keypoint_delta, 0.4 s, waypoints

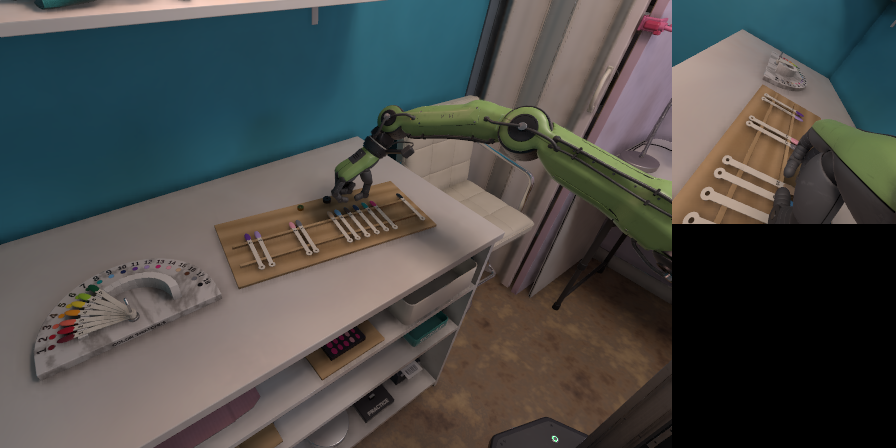R 64 585 796, 0 100 -6, -94 -2 -33, 6, tips 18 32 106, 18 62 108, 7 43 74, -10 40 66. Base. Camera 659, 3 64 77, 100 -4 0

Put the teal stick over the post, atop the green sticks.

R499501500504499501496499498t500500500i500500500m500500500r500500500 B446500499
